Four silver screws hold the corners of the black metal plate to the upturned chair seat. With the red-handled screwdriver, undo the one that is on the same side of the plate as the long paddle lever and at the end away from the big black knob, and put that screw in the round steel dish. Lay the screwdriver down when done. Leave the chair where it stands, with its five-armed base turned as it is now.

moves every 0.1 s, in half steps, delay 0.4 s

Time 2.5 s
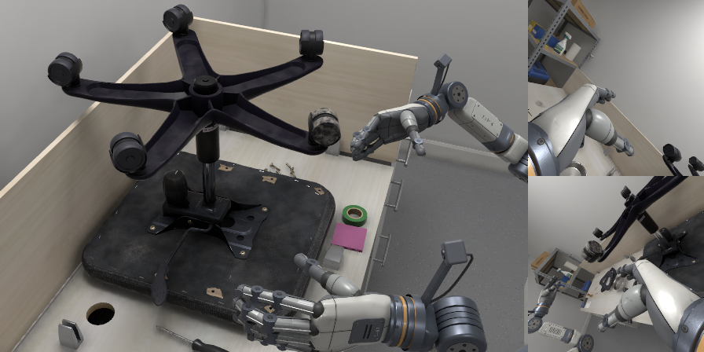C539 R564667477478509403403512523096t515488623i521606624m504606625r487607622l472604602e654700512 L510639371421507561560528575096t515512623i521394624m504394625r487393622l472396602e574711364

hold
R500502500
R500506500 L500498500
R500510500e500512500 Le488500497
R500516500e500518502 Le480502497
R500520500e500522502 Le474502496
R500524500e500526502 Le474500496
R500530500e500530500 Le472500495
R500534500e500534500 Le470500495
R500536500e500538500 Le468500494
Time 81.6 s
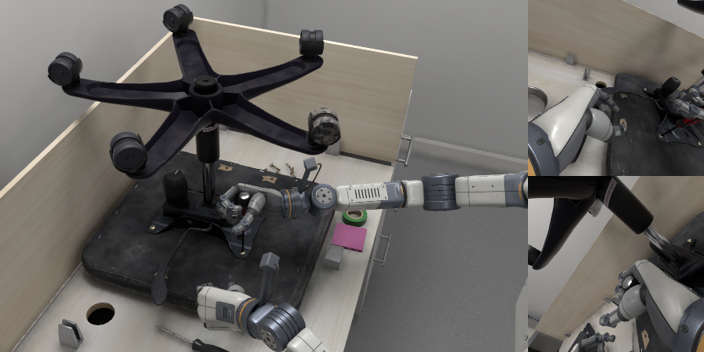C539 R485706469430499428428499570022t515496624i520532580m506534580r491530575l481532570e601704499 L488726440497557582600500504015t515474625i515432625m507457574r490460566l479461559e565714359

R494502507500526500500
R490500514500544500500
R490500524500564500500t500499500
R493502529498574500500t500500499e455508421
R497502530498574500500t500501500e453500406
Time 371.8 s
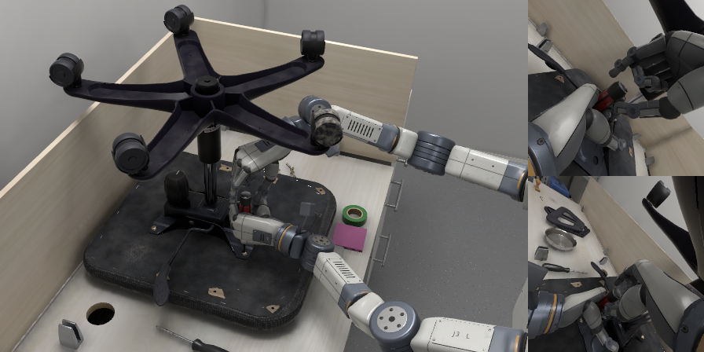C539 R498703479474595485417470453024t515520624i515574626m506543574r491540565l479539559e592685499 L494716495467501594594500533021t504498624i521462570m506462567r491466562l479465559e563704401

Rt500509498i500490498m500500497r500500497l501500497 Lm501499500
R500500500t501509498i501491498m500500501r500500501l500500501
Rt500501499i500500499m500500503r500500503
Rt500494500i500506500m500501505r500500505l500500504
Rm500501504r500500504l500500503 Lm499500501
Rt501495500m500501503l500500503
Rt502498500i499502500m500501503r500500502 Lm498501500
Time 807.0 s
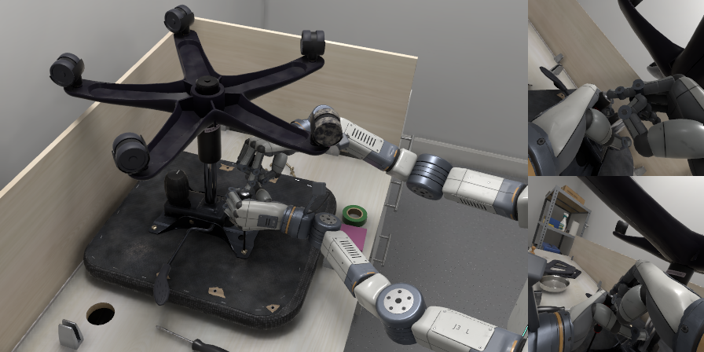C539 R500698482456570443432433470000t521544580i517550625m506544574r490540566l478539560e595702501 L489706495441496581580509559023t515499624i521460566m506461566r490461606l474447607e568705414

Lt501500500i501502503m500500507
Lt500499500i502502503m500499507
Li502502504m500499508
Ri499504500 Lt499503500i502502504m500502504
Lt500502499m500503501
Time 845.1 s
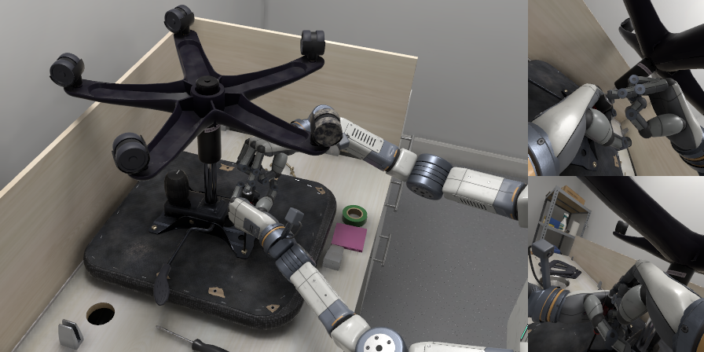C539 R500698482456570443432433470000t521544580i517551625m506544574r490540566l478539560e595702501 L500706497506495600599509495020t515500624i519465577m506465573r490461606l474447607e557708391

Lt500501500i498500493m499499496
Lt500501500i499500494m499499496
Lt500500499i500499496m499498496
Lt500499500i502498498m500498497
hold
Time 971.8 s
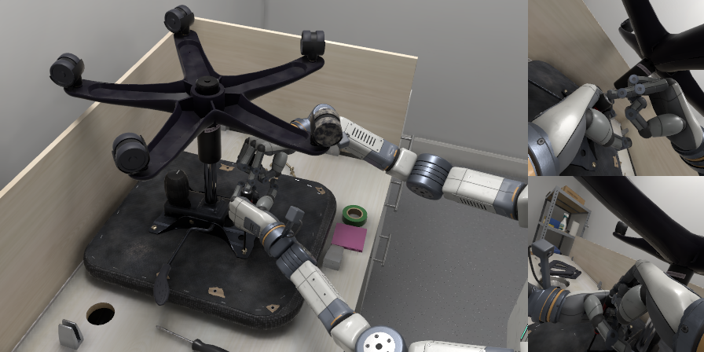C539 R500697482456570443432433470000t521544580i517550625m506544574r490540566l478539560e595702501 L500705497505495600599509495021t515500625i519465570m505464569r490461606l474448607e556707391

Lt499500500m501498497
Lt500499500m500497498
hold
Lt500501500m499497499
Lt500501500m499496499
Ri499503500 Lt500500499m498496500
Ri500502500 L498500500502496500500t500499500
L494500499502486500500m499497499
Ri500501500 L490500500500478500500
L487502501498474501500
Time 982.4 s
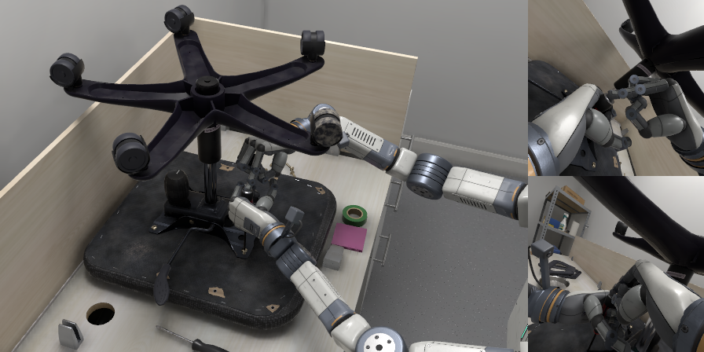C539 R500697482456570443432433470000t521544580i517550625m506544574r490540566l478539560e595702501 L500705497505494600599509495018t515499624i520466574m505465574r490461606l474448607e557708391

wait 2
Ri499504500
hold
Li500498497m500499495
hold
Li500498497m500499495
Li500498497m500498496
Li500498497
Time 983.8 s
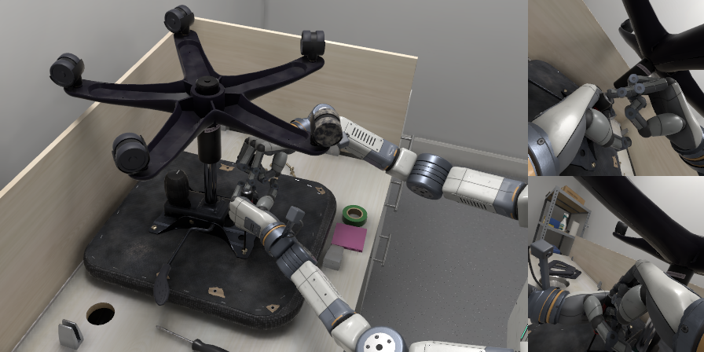C539 R500697482456570443432433470000t521544580i517551625m506544574r490540566l478539560e595702501 L500705497505494600599509495022t515500624i520462568m505462566r490461606l474448607e557708391

R500502502 Li500498497m500497498
Ri499501500
R500502500 Li500498497m499497499
Ri500501500
L498498500
L494498499500490500500
Ri500500499 L492498500500480500500
L489500502500476500500
L487500501500470502500
L480500499500452500500
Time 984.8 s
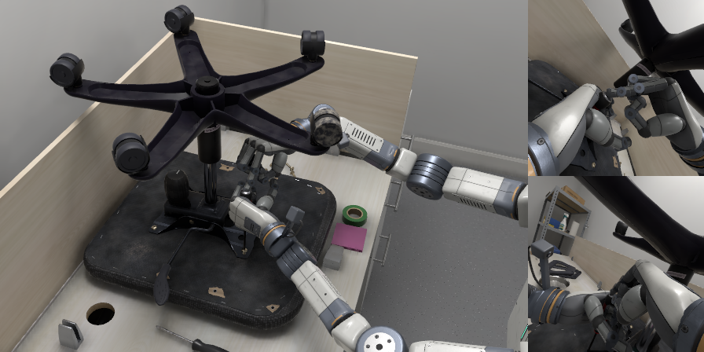C539 R500698482456570443432433470000t521544580i517552626m506544574r490540566l478539560e595702501 L500705497505495600599509496024t515499624i520460565m505461565r490461606l474448607e557708392

L472502497500434500500
L475502494498438500500
L481502493498450500500
L485502494500460500500
L493502496500476500500
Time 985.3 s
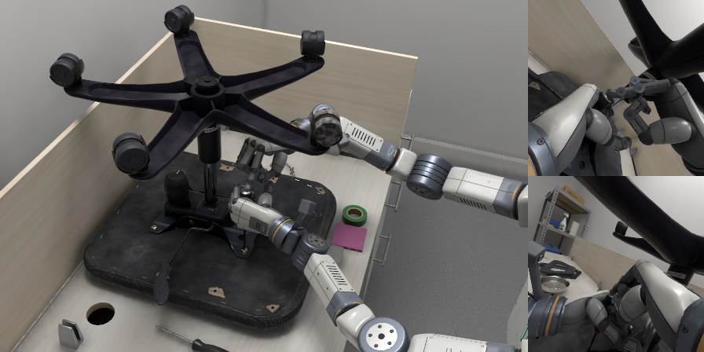C539 R500697482456570443432433470000t521544580i517550625m506544574r490540566l478539560e595702501 L496705497477494597597509524024t515499624i520460564m505461565r490461606l474448607e558707397

hold
hold
Ri499503500
Lt500501500i500502503m500501505
Ri499504501 Lm500500507
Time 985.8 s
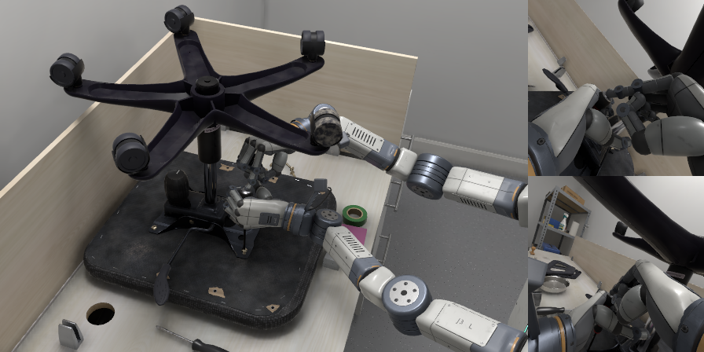C539 R500697482456569443432433470000t521544580i517549625m506544574r490540566l478539560e595702501 L490705495439495579578509561024t515499624i520460564m505461565r490461606l474448607e570704416

Lt500500501i500502503m500499507
Li500501503m500499507
Lt500499500i500502503m501501505
Li500502503m500503502
Ri499503500 Li500502502m500504499
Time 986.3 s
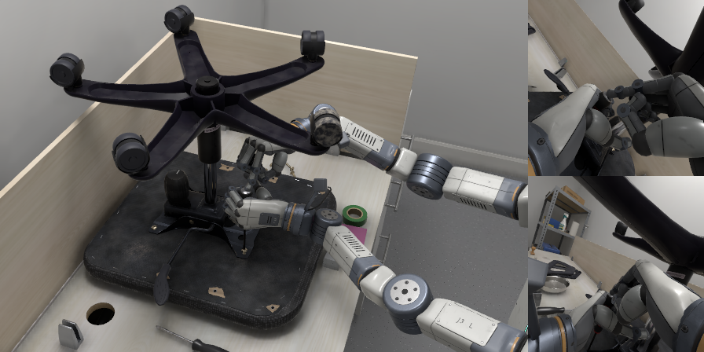C539 R500697482456570443432433470000t521544580i517550625m506544574r490540566l478539560e595702501 L489705494439495579578509562024t515500624i520462567m505461571r490461606l474448607e570704416

Lt500503499i499503501
Lt500502500i499503501
Lt500500501i498503501
Lt500499500i499502502
R498502500i499504501 Li499501503
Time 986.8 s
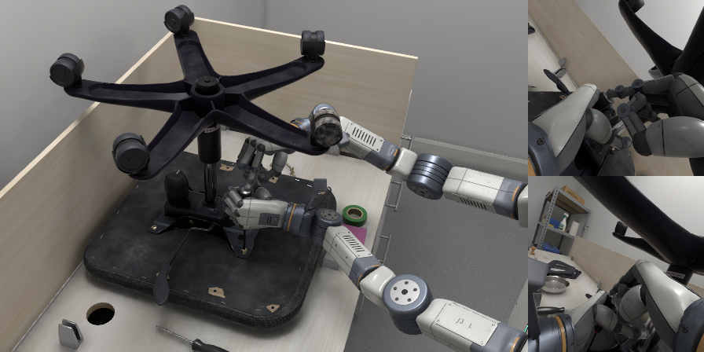C539 R500697482456570443432433470000t521544580i517550625m506544574r490540566l478539560e595702501 L489706495439495579578509561020t515499624i520464571m505464575r490461606l474448607e570704416

Li500500503
R499504498 Lt500501500i501498501
L500500502500504500500i502497499
L505500503500518500500t500499500i503497499
Ri499503500 L511498505500532500500t500499500i502498498e453514433
R499502498 L517498504502548500500i501500497e447508415
L525498508502566500500i499502496
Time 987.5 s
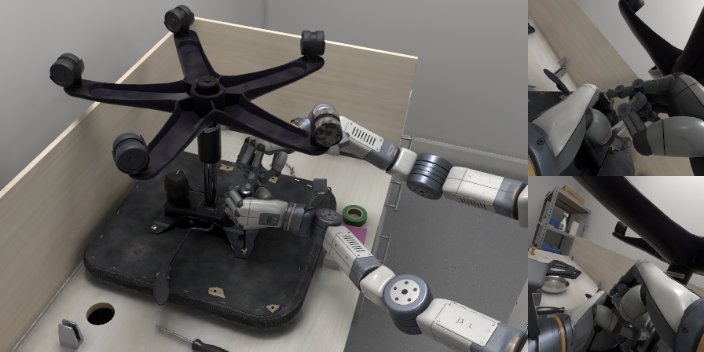C539 R500697482456570443432433470000t521544580i517550625m506544574r490540566l478539560e595702501 L489706495439495579578509561019t515500624i519467576m505465574r490461606l474448607e570704416

L526500504500564500500i497503497
L520500501498546500500i497504499
L514500501500532500500i497503500
Ri499505501 L512500501500526502500i498501503e495500486
L510502500500522500500i500499505e498500491
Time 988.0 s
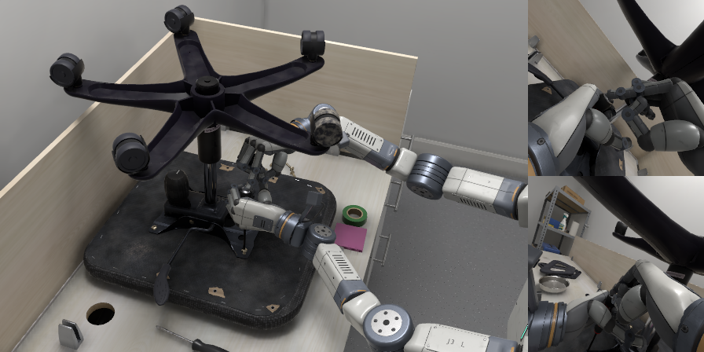C539 R500697482456570443432433470000t521544580i517550625m506544574r490540566l478539560e595702501 L495705497471494596595509529020t515500624i521465572m505465574r490461606l474448607e559707399

Ri499506501 L506502501500514500500i502497505m500500499e501502496
Li503496503
Ri499506501 Li503495501
Li503497499
L500500500500500500500i500499496m500499495
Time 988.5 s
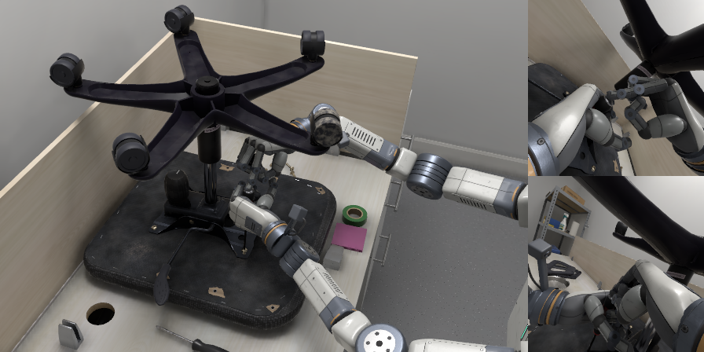C539 R500697482456570443432433470000t521544580i517549625m506544574r490540566l478539560e595702501 L500705497503494600600509498018t515500624i518468574m505465574r490461606l474448607e556707391

Li499501494
Li498500494m500499495
Lt500501500i498500493m500498496
Li497500493m500499495
Lt500499500i497500493m500499495
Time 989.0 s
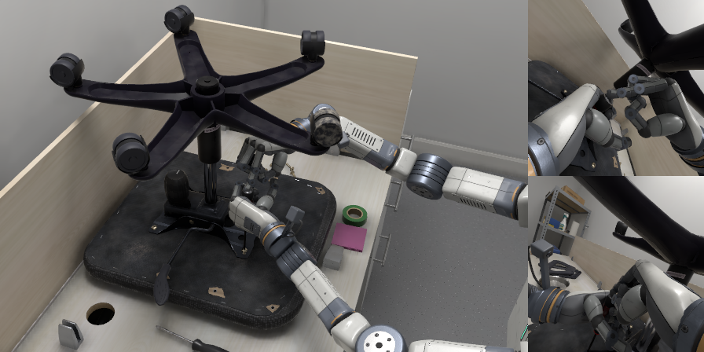C539 R500697482456570443432433470000t521544580i517550625m506544574r490540566l478539560e595702501 L500705497505495600599509495021t515500624i522463575m505465572r490461606l474448607e556707391

Lt500499500i499499494m500498496
Li501499496
Lt500502500i503498499m500497499
Ri499503500
hold
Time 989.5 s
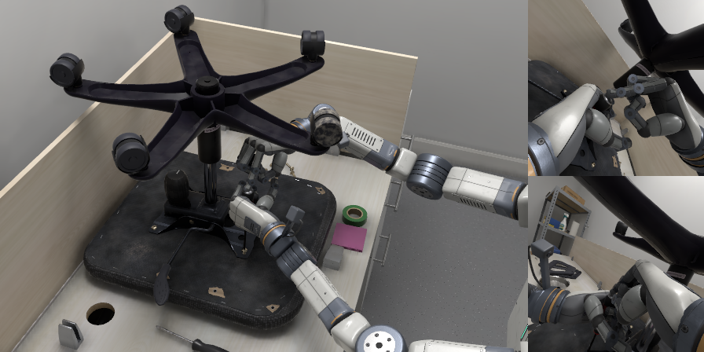C539 R500697482456570443432433470000t521544580i517551625m506544574r490540566l478539560e595702501 L500705497505495600599509495021t515501624i518464567m505464566r490461606l474448607e556707391

hold
L494500501502488500500t500498500i500497499m500497498
L490500500500476500500i499497499
L487502501500472500500t500501500
L484502500500464500500t500501500i499497498
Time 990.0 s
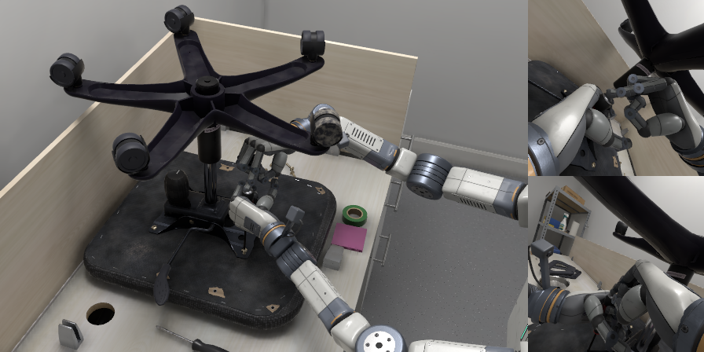C539 R500697482456570443432433470000t521544580i517551625m506544574r490540566l478539560e595702501 L500705497505495600599509495023t515502624i520463567m505464567r490461606l474448607e556707391

Ri499502500 L474502498500444500500t500499500
L472504495499434498500t500498500i500498497
L477504492499440498500
R500502500 L481504493500452500500
L487504495500464500500
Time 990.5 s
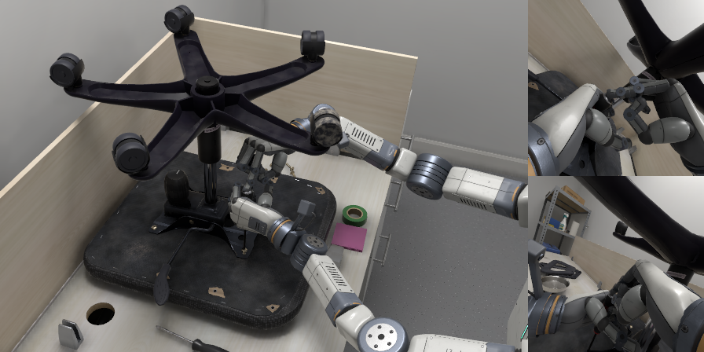C539 R500697482456570443432433470000t521544580i517551625m506544574r490540566l478539560e595702501 L496705497480494598597510521024t515501624i519461568m505463567r490461606l474448607e557707395

L495504497
Ri499503500 L497502497502494500500
hold
hold
hold
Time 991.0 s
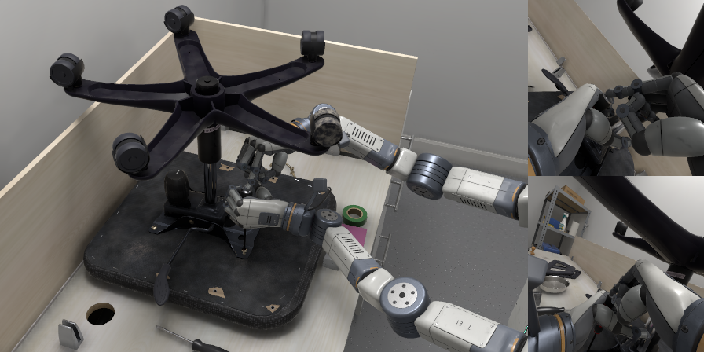C539 R500697482456570443432433470000t521544580i517550625m506544574r490540566l478539560e595702501 L490705495439496579579510561022t515499625i519461568m505463567r490461606l474448607e569704414

Li500502503m500501505
Lm500500506
Li500501504m500499507
Lt500502500i500501504m500501505
L501500502m500502501
Lt501500500i500502502
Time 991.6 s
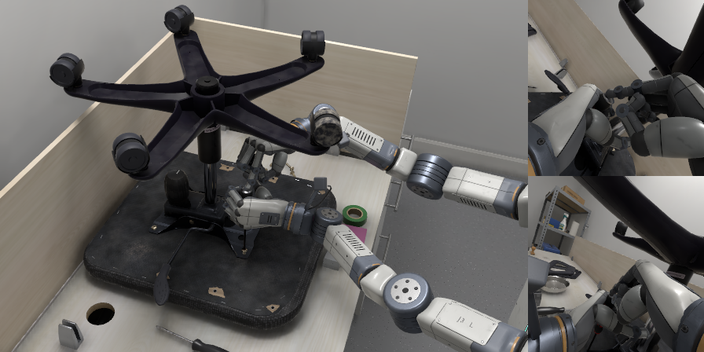C539 R500697482456570443432433470000t521544580i517550625m506544574r490540566l478539560e595702501 L489705494438496578578509562021t515500624i519463571m505464571r490461606l474448607e571704416

Lt500499500
Ri499504501 Li500502500
Lt499502500
Lt500501500
Ri499503500 Lt500499500
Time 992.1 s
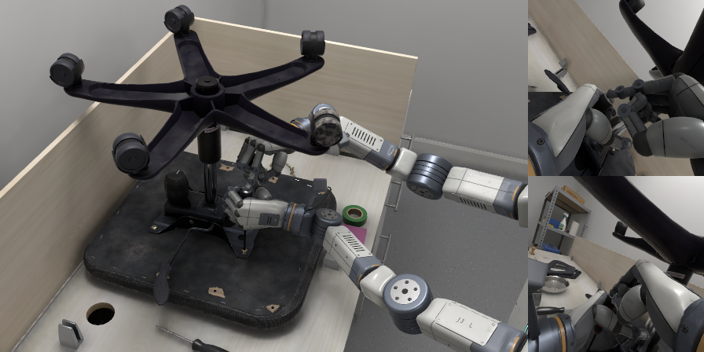C539 R500697482456570443432433470000t521544580i517550625m506544574r490540566l478539560e595702501 L489706494438495579578509562020t515500625i519465575m505465574r490461606l474448607e570704416

hold
L500500500500504500500t500499500
L505500503500518500500t500501500
L511498505500534500500t500501500e453516433
L517498506500550500500t500500499e447510415
L525498508502566500500t500499500e452504410
L526500504500562500500i501500499e466500428
L518500500500544500500t500501500e484502457
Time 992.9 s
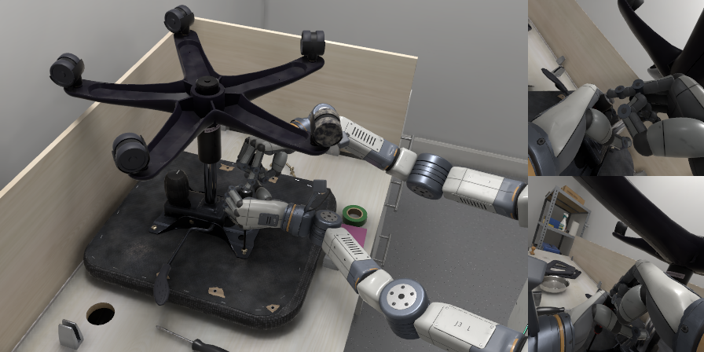C539 R500697482456570443432433470000t521544580i517550625m506544574r490540566l478539560e595702501 L490705495443495582582509557019t515500625i519466575m505465574r490461606l474448607e567705412

L513500499500532500500e492502475
L511502498500528500500t501500500e494502484
Ri499503500 L509502498500524500500t500499500i499500500e497502489
L506502499500514500500
L500502500i498500500
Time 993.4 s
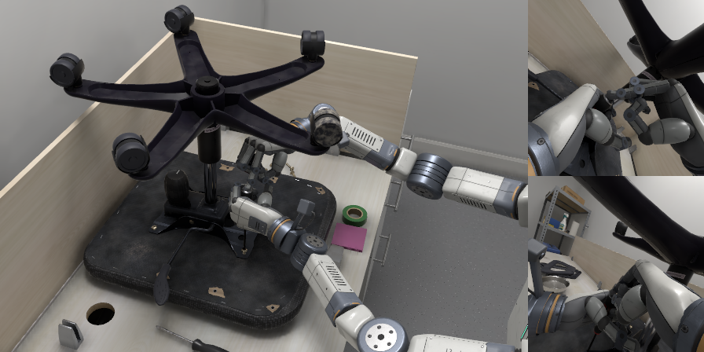C539 R500697482456570443432433470000t521544580i517550625m506544574r490540566l478539560e595702501 L498705497491494599599509510019t515500624i520466574m505465574r490461606l474448607e557707393

Lt500501500i499500501
L500500500500500500500t500501500
L500500500i501500500
Li501499497m500499495
Ri499504500 Lt500499500i501499496m500500494
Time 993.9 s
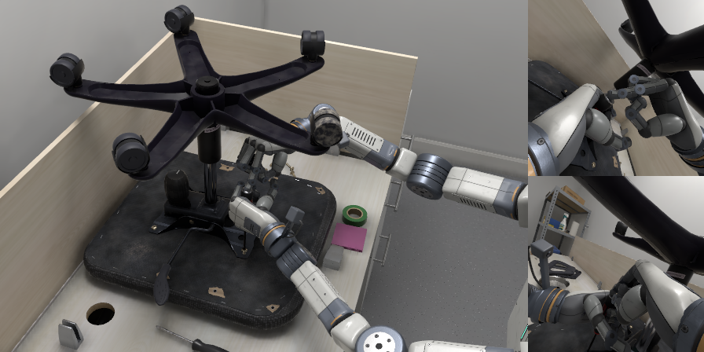C539 R500697482456570443432433470000t521544580i517550625m506544574r490540566l478539560e595702501 L500705497505495600599509495019t515499624i519466574m505465574r490461606l474448607e556707391

Lt500499500m500499495
Lt500501500i500498497m500498496
Lt500501500i500498497
Lt500500499m500498497
Lt500499500i501498497m500498497
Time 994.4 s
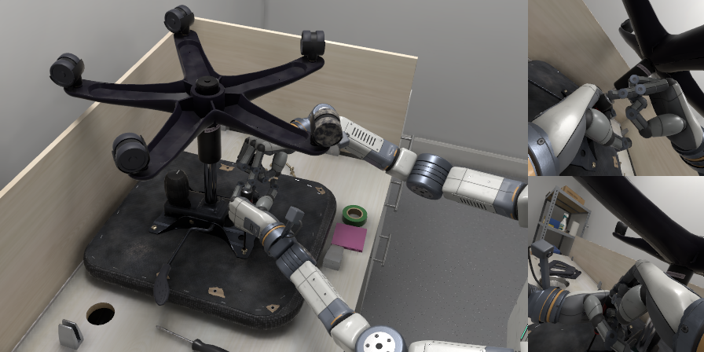C539 R500697482456570443432433470000t521544580i517550625m506544574r490540566l478539560e595702501 L500705497505495600599509495020t515500624i520465571m505464569r490461606l474448607e556707391

Lm500497497
Li501498498
Lt500501500i500498497m500497498
Lt500501500m500497499
Lt500500499i499498497
Lt500499500m500497499
Ri500502500 Lt500502500i500498497
L496498499500490502500t500501500m500497499
L492498500500480502500t500499500
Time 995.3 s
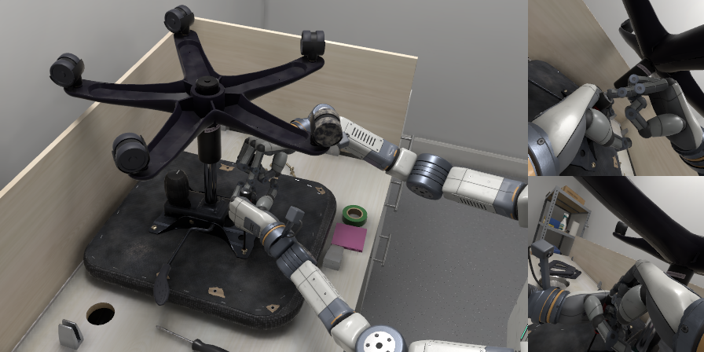C539 R500697482456570443432433470000t521544580i517551625m506544574r490540566l478539560e595702501 L500705497505494600599509495025t515501624i520460566m506461565r490461606l474448607e556707391

Ri500501500 L489500502500474500500t500499500
L485500501500466500500
L478500499500446500500
Ri499501500 L472502495500434500500
L477502494498440500500
L481502493498450500500
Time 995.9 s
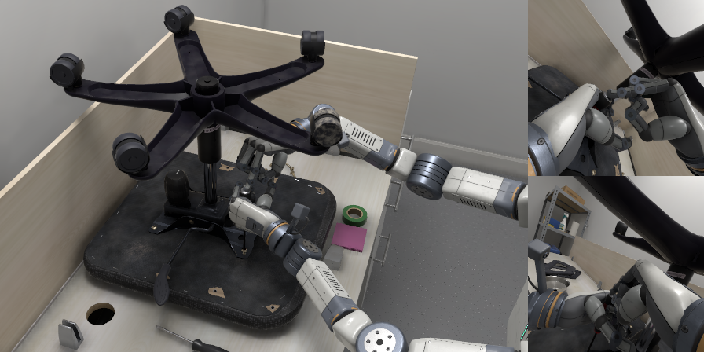C539 R500697482456570443432433470000t521544580i517551625m506544574r490540566l478539560e595702501 L498705497489494599599509511024t515500624i520460565m506461565r490461606l474448607e557706394

L485502492500464500500
L495502497500482502500
hold
Ri499503500 L498502500
hold
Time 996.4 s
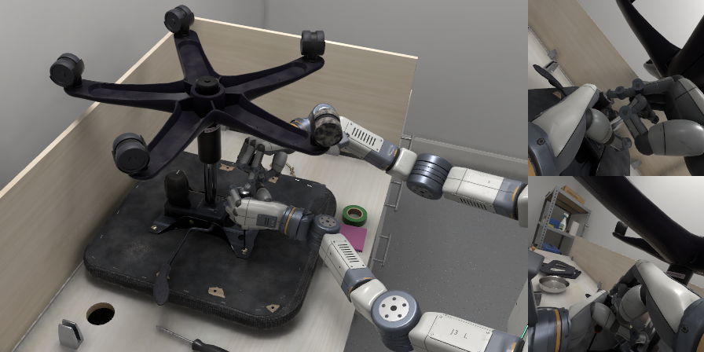C539 R500697482456570443432433470000t521544580i517550625m506544574r490540566l478539560e595702501 L490705495442495582581509558025t515500624i520460565m506461565r490461606l474448607e568704414

hold
Ri499503500 Lt500502500i500502503m500501506
Ri499503500 Lt500499500m500499507
Ri499504500 Lt500499500i500501504m500499507
Li500501504m500499507
Lt500502500m501501505
